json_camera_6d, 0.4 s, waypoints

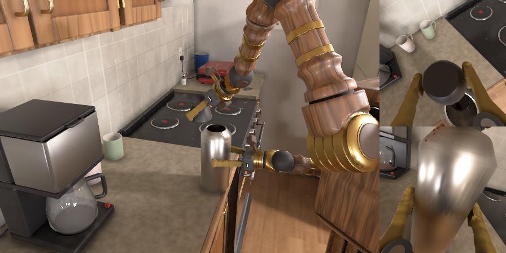R 105 99 1019, -93 -7 37, 36 -40 84, 99. L 31 -51 982, -55 45 70, 62 -34 71, 73. Camera 657, -1 -90 -43
{"right": {"position": [0.105, 0.099, 1.019], "rotation": [-0.087, -0.913, -0.398, 0.363, -0.401, 0.841], "gripper": 0.099}, "left": {"position": [0.031, -0.051, 0.982], "rotation": [-0.557, -0.825, 0.094, 0.622, -0.340, 0.706], "gripper": 0.073}}

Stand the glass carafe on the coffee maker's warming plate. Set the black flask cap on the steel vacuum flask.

{"right": {"position": [0.106, 0.099, 1.019], "rotation": [-0.090, -0.913, -0.397, 0.365, -0.401, 0.840], "gripper": 0.089}, "left": {"position": [0.086, -0.032, 0.967], "rotation": [-0.566, -0.819, 0.097, 0.615, -0.340, 0.712], "gripper": 0.063}}
